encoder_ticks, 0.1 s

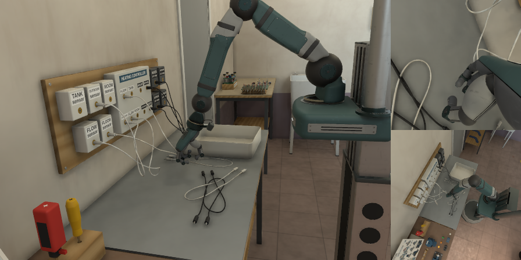R joints -9 43 117 0 -19, 516 74 108, -23 -23 -95, 87 39 -30, 13, tips 18 28 106, 17 67 108, 7 44 74. Torso joints 757. Base. Camera 173 1136 566, 28 -92 -28, -96 -28 -5
1948,2542,3375,2046,1836,13,18,28,106,17,67,108,7,44,74,757,0,0,2048

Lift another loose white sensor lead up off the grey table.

1906,2593,3394,1901,1802,13,18,27,106,18,67,108,7,44,74,757,0,0,2048
